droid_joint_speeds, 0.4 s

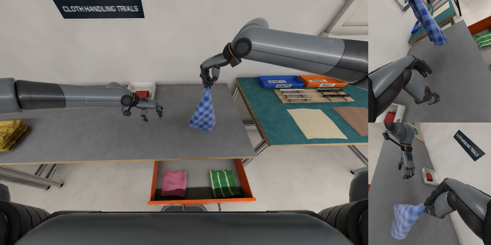R joints 87 73 -74 112 102 -51 2, 584 -102 1167, 0 0 -100, 57 82 0, 0, tips 14 37 124, 24 49 125, 6 53 126, -13 47 121. L joints 87 75 -105 113 104 -25 -18, 557 168 980, 0 0 -100, -49 87 0, 60, tips 17 -9 124, 27 -85 125, 6 -85 124, -16 -85 121. Torso joints 736. Base. Head 0 52. Camera 125 0 1484, 62 0 -79, 0 -100 0

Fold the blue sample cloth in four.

[-0.04, -0.04, 0.09, -0.08, 0.20, -0.08, -0.35, 1.00, 0.000, 0.000, 0.000, 0.000, 0.000, 0.000, 0.000, 0.000, 0.000, 0.000, 0.000, 0.000, -0.06, 0.03, 0.06, 0.00, 0.08, 0.03, -0.13, 0.38, 0.000, 0.000, 0.000, 0.000, 0.000, 0.000, 0.000, 0.000, 0.000, 0.000, 0.000, 0.000, 0.000, 0.000, 0.000, 0.000, 0.00, 0.00]
